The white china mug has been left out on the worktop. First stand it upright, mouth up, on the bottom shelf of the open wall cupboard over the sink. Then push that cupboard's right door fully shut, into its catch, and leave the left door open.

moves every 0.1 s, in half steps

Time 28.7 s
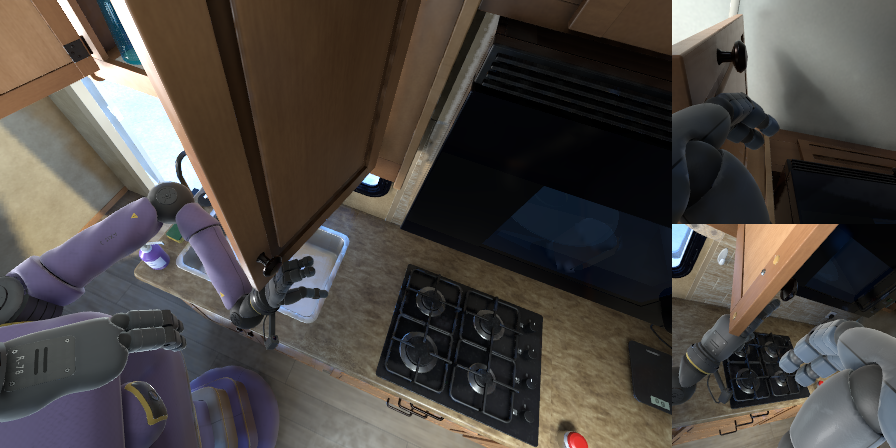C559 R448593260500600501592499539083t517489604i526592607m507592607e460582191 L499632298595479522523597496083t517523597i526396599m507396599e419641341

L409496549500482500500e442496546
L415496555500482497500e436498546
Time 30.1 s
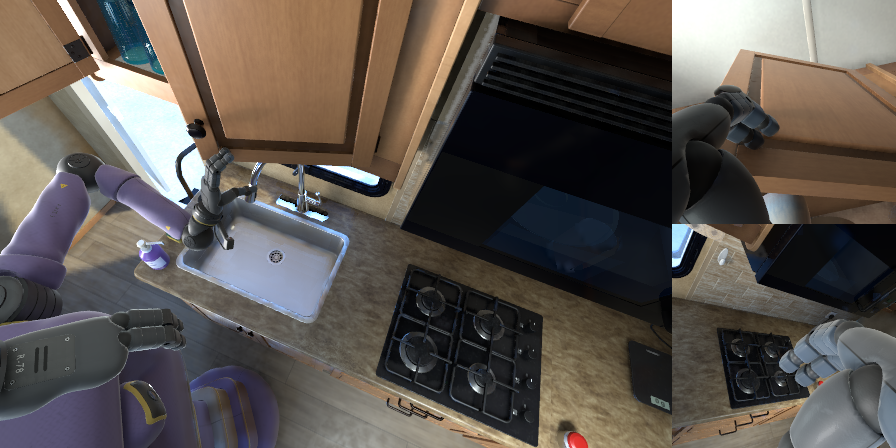C559 R448593260501600501592499539083t517489604i526592607m507592607e460582190 L457631359574477563523597509083t517523597i526396599m507396599e364644361

L493496566500486500500
L497496558500488500500
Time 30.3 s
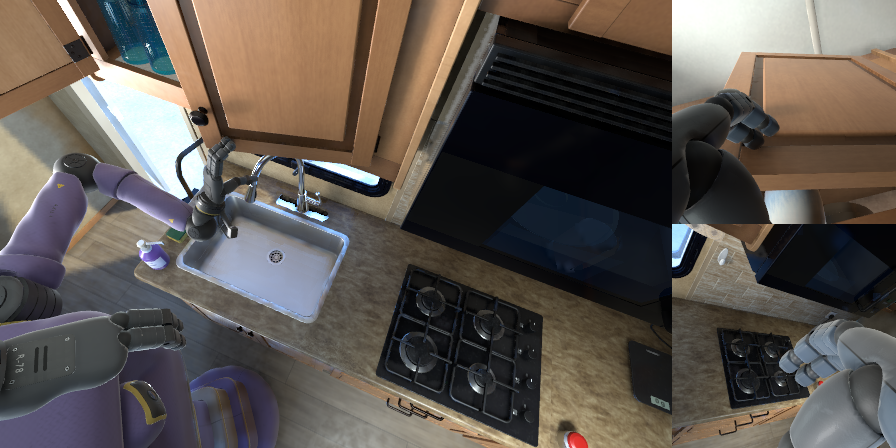C559 R448593260501600501592499539083t517489604i526592607m507592607e460582190 L457631367571477567523597510083t517523597i526396599m507396599e362644360

L498494551501490499500
L500496541501492499500e504494502
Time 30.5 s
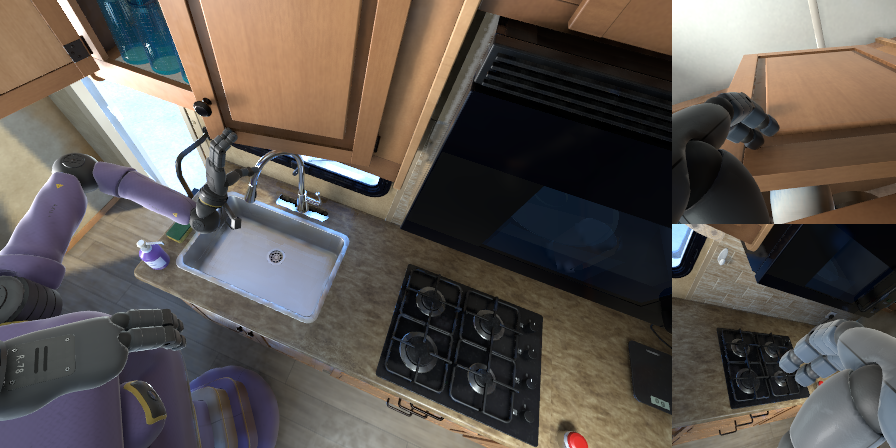C559 R448593260501600501592499539083t517489604i526592607m507592607e460582190 L457631372568476569523597511083t517523597i526396599m507396599e361644360

L500496535500492500500e508492500
L503494533500492500500
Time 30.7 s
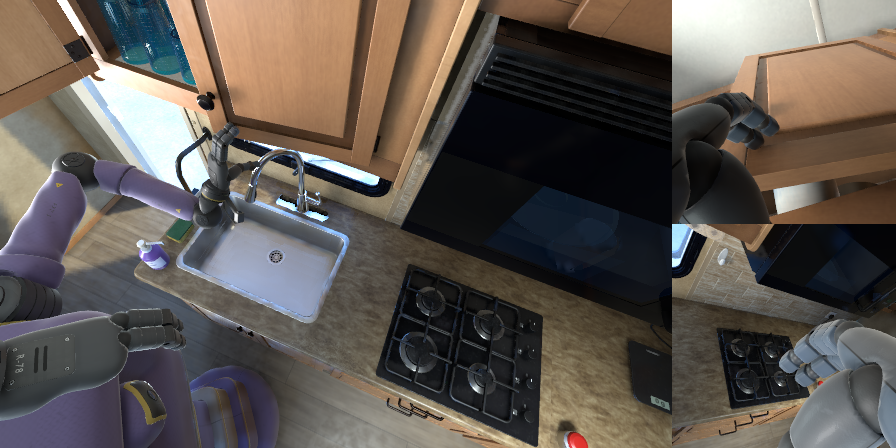C559 R448593260501600501592499539083t517489604i526592607m507592607e460582190 L457631377566476571523597512083t517523597i526396599m507396599e362643360

L503496530500494500500
L503498524500494500500
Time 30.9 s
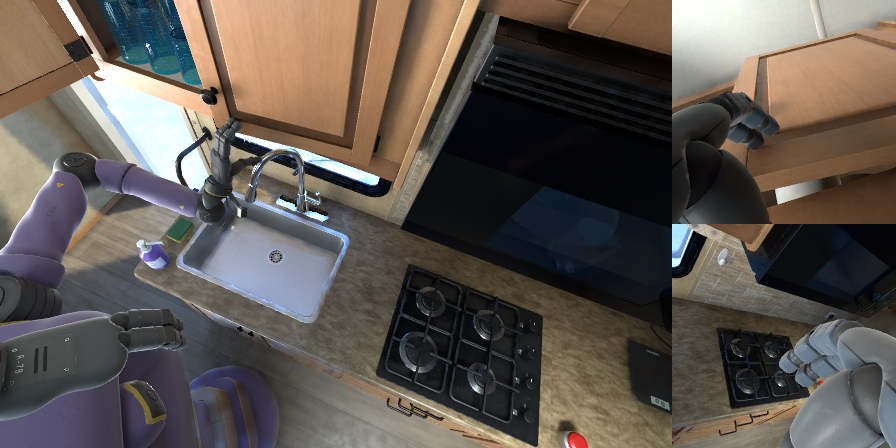C559 R448593260501600501592499539083t517489604i526592607m507592607e460582190 L457631380565476572522597512083t517523597i526396599m507396599e363643360

L503496521500494500500
L504496519500496500500
